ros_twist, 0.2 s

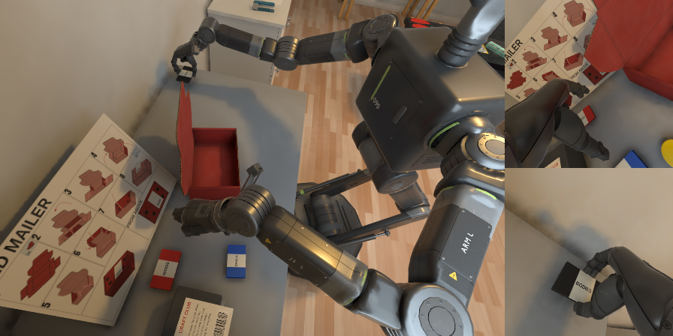R 629 -534 808, 2 0 -100, 94 -35 2, 51, tips 15 9 125, 23 75 125, 7 75 125, -10 42 57, -22 41 52. L 575 197 903, 0 0 -100, -90 44 0, 96, tips 15 12 123, 23 -106 124, 6 -107 125, -10 -40 66, -22 -39 60. Base. Camera 554 431 1503, -17 -54 -83, -98 15 10

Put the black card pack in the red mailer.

right_twist: {linear: {x: 0.001, y: -0.001, z: 0.058}, angular: {x: 0.00, y: 0.00, z: 0.00}}
right_gripper: {position: 0.037}
right_thumb: {thumb_x: 0.000, thumb_y: 0.000, thumb_z: 0.000}
right_index: {index_x: 0.000, index_y: 0.000, index_z: 0.000}
right_middle: {middle_x: 0.000, middle_y: 0.000, middle_z: 0.000}
right_ring: {ring_x: 0.000, ring_y: 0.000, ring_z: 0.000}
right_little: {little_x: 0.000, little_y: 0.000, little_z: 0.000}
left_twist: {linear: {x: 0.000, y: 0.000, z: 0.000}, angular: {x: 0.00, y: 0.00, z: 0.00}}
left_gripper: {position: 0.096}
left_thumb: {thumb_x: 0.000, thumb_y: 0.000, thumb_z: 0.000}
left_index: {index_x: 0.000, index_y: 0.000, index_z: 0.000}
left_middle: {middle_x: 0.000, middle_y: 0.000, middle_z: 0.000}
left_ring: {ring_x: 0.000, ring_y: 0.000, ring_z: 0.000}
left_little: {little_x: 0.000, little_y: 0.000, little_z: 0.000}
cmd_vel: {linear: {x: 0.000, y: 0.000}, angular: {z: 0.00}}
